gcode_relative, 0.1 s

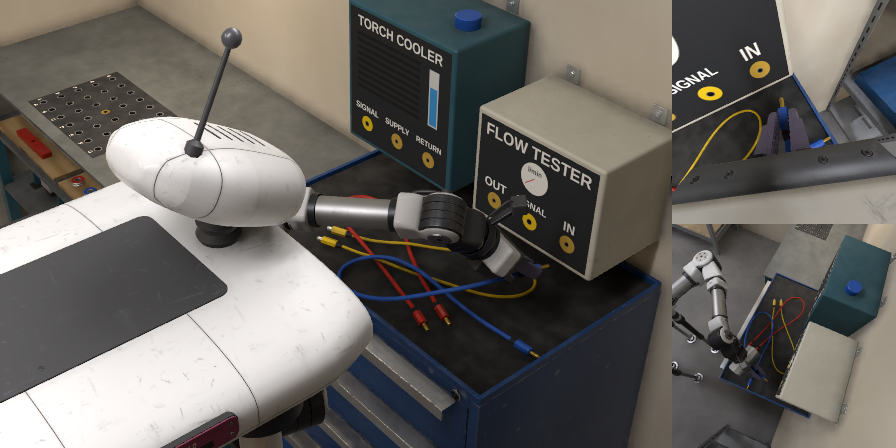R 751 21 1096, 72 -20 -66, -26 -97 0, 14. Base. Camera -299 -837 2143, 49 65 -58, 79 -62 -2

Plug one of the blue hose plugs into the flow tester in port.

G91 G1 X5.8 Y-0.1 Z1.9 A-0.2 B0.1 C4.2 S0.2
